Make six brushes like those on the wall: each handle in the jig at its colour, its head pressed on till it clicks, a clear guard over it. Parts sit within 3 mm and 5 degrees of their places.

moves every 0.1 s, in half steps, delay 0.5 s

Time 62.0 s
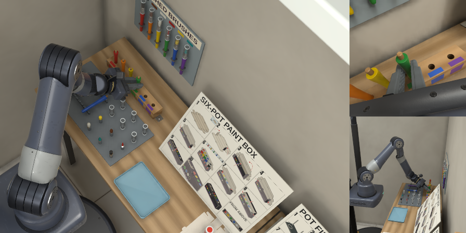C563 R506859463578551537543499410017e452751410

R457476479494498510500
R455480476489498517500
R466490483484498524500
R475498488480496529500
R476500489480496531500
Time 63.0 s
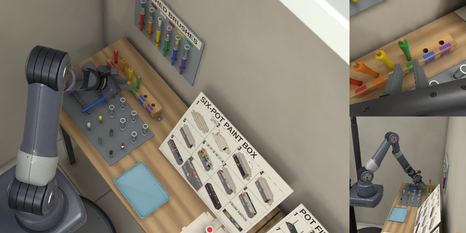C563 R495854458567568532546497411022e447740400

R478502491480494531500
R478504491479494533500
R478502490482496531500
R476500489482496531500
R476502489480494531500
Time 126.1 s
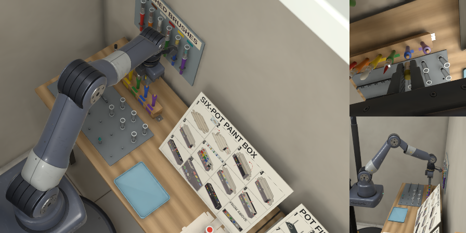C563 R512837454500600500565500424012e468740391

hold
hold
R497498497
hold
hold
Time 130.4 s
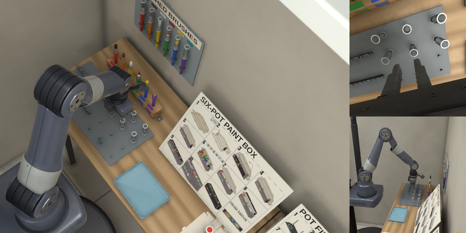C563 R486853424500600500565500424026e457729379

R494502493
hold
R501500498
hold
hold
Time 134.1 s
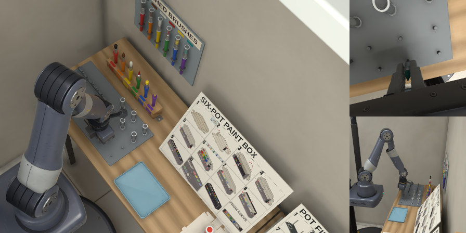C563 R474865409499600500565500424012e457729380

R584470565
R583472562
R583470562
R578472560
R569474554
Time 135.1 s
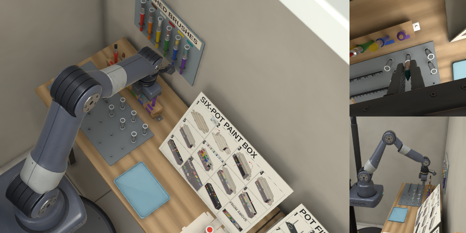C563 R511840438499600499565500424012e467735383

hold
hold
hold
hold
R499498497
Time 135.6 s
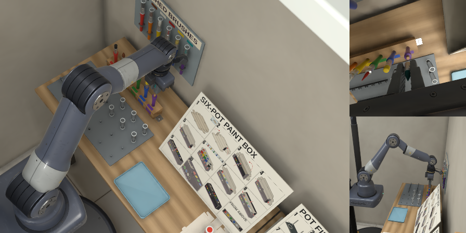C563 R519837445499600499565500424012e472739387

hold
R499498497
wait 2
R499508497
R499520497
R501528498
R501530498
R501524498
R499516497
R499514497
R499514497
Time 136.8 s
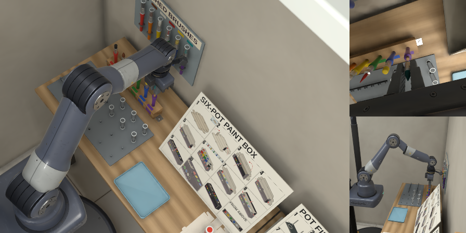C563 R519839445499600499564500424012e472740388

R499516497
R499518497
R499514497500500500500
R499510497
hold
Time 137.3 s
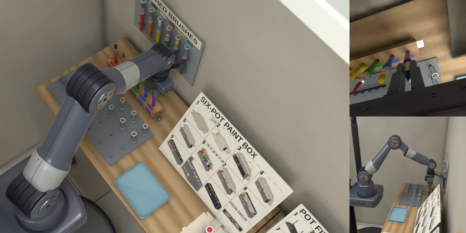C563 R519845445499600500565500424012e474742390

hold
R499504497
R499498497500500500514
hold
hold
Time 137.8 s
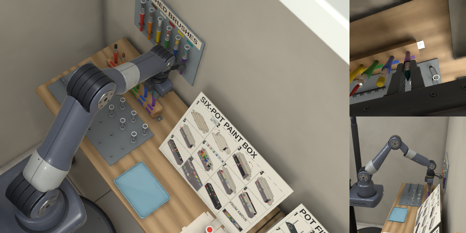C563 R519847445500600500565500424012e474742390

hold
R499496497
R490496492
R480496484500500500504
R459498478
R441504480
R427520495
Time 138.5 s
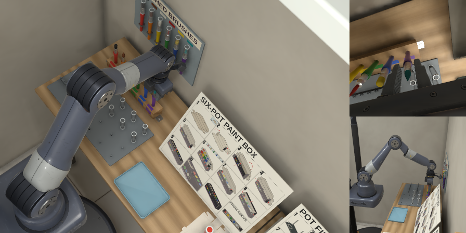C563 R519847445500600500565500424026e474742390

R420534512
R423538517
R432534515
R453524510
R474514507
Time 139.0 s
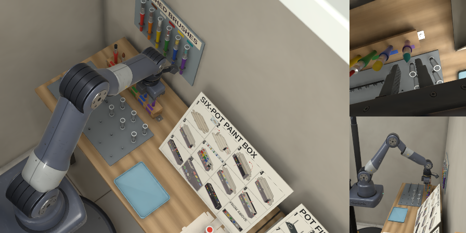C563 R511847441500600500565500424030e469738387

R487506501
hold
hold
hold
hold
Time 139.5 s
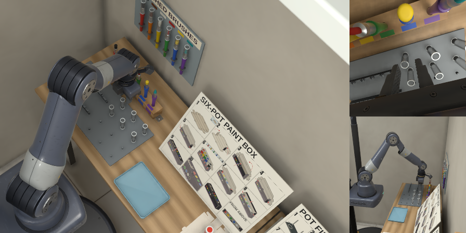C563 R493856445500600500565500424030e463738392

hold
R502498501
hold
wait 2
R499510497
R499524497
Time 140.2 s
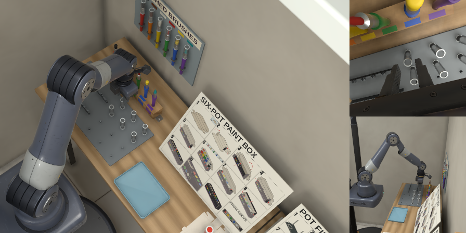C563 R491857445500600500565500424030e462738393

R501536498
R501540498
R501532498
R501520498
hold
hold
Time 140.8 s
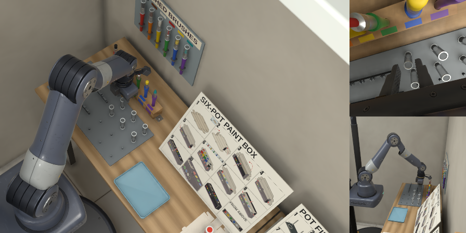C563 R491860446500600500565500424030e463740394

R499498497500500500485
hold
hold
hold
R501496498
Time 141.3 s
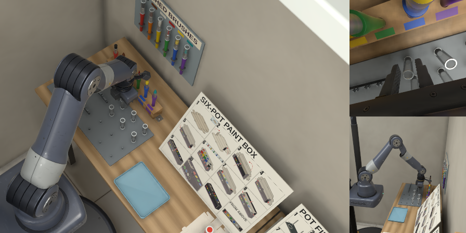C563 R491867446500600500565500424030e465743398

R501486498
R501472498
R500448500
R498428506
R495416519
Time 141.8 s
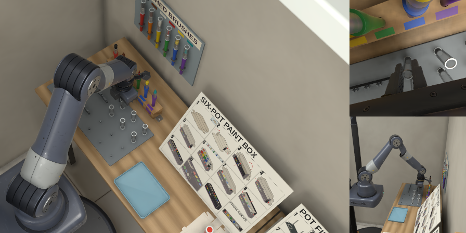C563 R491867446500600500565500424017e465743398

R490414537
R487424557
R486436570
R483446577
R482448581
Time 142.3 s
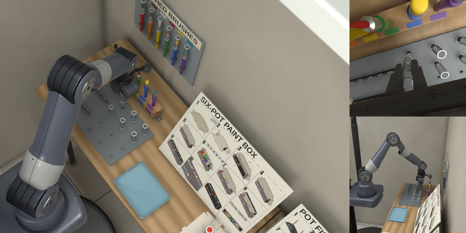C563 R491854447500600500564500424017e462739393

R481450583
R482452581
R484456575
R486460565
R489470545
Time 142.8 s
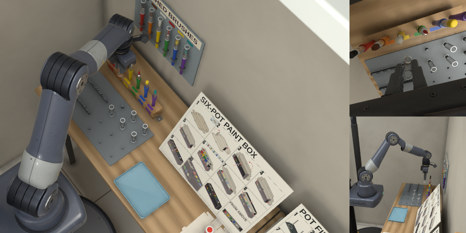C563 R487835465500600499565500424017e458738395

R494480528
R498490510
hold
hold
hold
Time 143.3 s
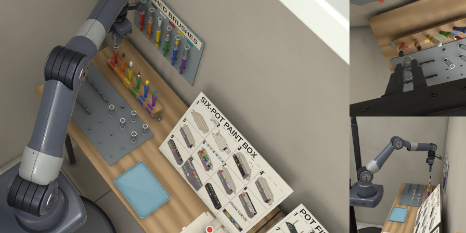C563 R483824486500600499564499424017e457749407

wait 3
R499510497
R501524498
R501532498
R501534496
R500534496
R499534497
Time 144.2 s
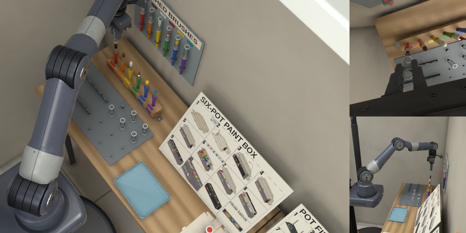C563 R483822489500600500564500424017e456751409

R499536497
R501536498
R501528496
R501518498
R499508497
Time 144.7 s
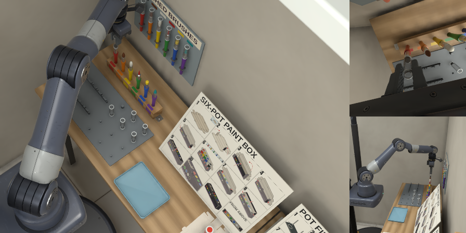C563 R483832489500600500564500424017e457753411

R499502497
hold
hold
R500498496500500500513
hold
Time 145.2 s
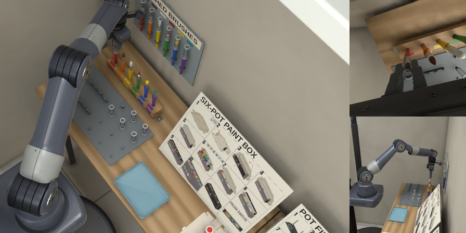C563 R483840489500600500564500424017e457755412

R501498498
hold
R496498494
R486494486
R477494470
R471500446
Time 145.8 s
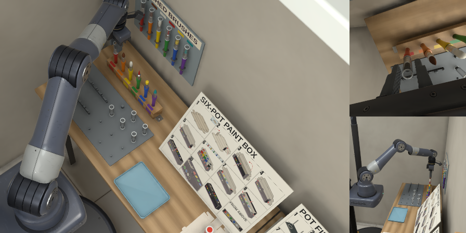C563 R483840489500600499564500424030e457755412

R479510426
R495522412
R507532409
R512534408
R512534406
